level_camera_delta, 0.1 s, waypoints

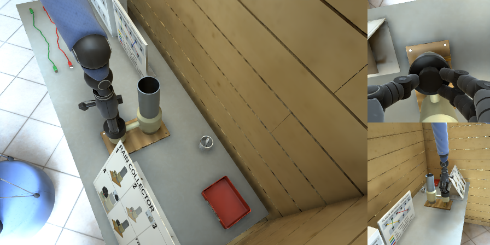R -175 783 426, 1 100 0, -30 0 95, 30, tips 0 -27 176, 15 27 177, -15 26 177. Base. Camera 971, 10 87 49, 99 -12 0

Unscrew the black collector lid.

R501499501499407501486t500528488i500478492m500479492 B500500500
